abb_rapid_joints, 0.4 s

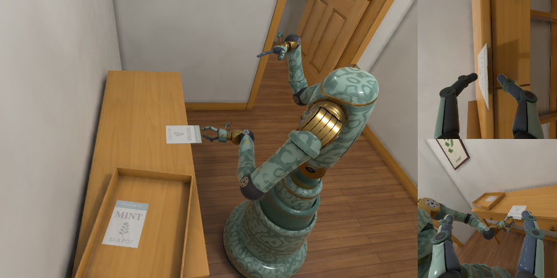R joints 34 22 13 123 107 -89 85, 344 -107 286, 11 99 -7, 92 -13 -36, 83, tips 0 -50 96, 0 49 97. L joints 22 35 -58 111 -46 -79 89, 425 157 5, 91 34 -22, -21 -8 -98, 25, tips 0 18 96, 0 -17 97. Torso joints 330. Camera 34 823 779, 33 -61 -72, -80 -58 12
T_ROB_R: MoveAbsJ [34.1,21.6,12.7,123.0,107.3,-89.1,84.8], vmax, fine, tool0;
T_ROB_R: g_MoveTo 83.2;
T_ROB_R: Set_thumb [0.0,-49.5,96.5];
T_ROB_R: Set_index [0.0,49.0,96.9];
T_ROB_L: MoveAbsJ [21.7,35.0,-58.2,111.0,-45.7,-79.4,88.9], vmax, fine, tool0;
T_ROB_L: g_MoveTo 24.7;
T_ROB_L: Set_thumb [0.0,18.2,96.4];
T_ROB_L: Set_index [0.0,-17.5,96.7];
Set_torso [329.7];

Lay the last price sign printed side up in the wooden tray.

T_ROB_L: MoveAbsJ [21.8,36.1,-59.5,102.5,-58.7,-74.2,99.7], vmax, fine, tool0;
T_ROB_L: g_MoveTo 12.1;
T_ROB_L: Set_thumb [0.0,14.0,96.4];
T_ROB_L: Set_index [0.0,-13.2,96.7];
